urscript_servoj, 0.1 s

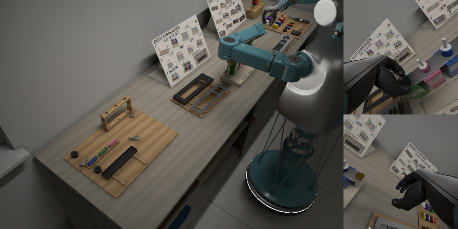R joints 114 37 -105 89 -103 58 -133, 618 -168 243, -1 0 -100, 98 20 -1, 28, tips 15 25 124, 24 68 126, 7 68 125. L joints 96 32 -94 109 51 -95 104, 528 141 164, 0 -1 -100, -89 -45 0, 34, tips 16 -22 124, 24 -71 125, 7 -72 125. Torso joints 292. Base. Camera -560 1183 1139, 61 -34 -72, -48 -87 1
servoj([1.9886, 0.6405, -1.8277, 1.5546, -1.8031, 1.0151, -2.3136]) # right
rq_move(180) # right
set_thumb([0.015, 0.025, 0.124]) # right
set_index([0.024, 0.068, 0.126]) # right
set_middle([0.007, 0.068, 0.125]) # right
servoj([1.6797, 0.5546, -1.6414, 1.9098, 0.8961, -1.6540, 1.8236]) # left
rq_move(164) # left
set_thumb([0.016, -0.022, 0.124]) # left
set_index([0.024, -0.071, 0.125]) # left
set_middle([0.007, -0.072, 0.125]) # left
set_torso([0.292])
set_base([0.000, 0.000, 0.0000])

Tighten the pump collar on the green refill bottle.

servoj([1.9890, 0.6398, -1.8278, 1.5559, -1.8039, 1.0158, -2.3116]) # right
servoj([1.6578, 0.4636, -1.6128, 1.8218, 0.9374, -1.8254, 2.0187]) # left
rq_move(165) # left
set_thumb([0.016, -0.023, 0.124]) # left
set_middle([0.006, -0.072, 0.125]) # left
